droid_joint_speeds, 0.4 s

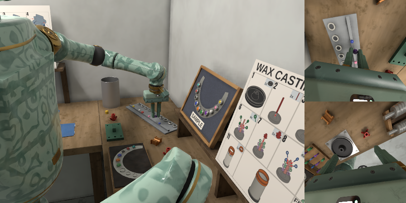R joints 61 59 -58 103 112 -116 81, 456 -341 962, 0 0 -100, -8 -100 0, 110. L joints 51 65 -58 86 102 -95 -31, 452 455 879, 0 -1 -100, -97 -23 1, 15. Torso joints 366. Base. Camera 417 -593 1394, 2 92 -39, 100 -1 1

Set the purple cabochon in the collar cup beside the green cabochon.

[0.00, 0.00, 0.00, 0.00, 0.00, 0.00, 0.00, 0.00, 0.02, -0.01, -0.12, 0.70, -0.05, -0.16, 0.79, 0.88, 0.000, 0.000, 0.000, 0.000]
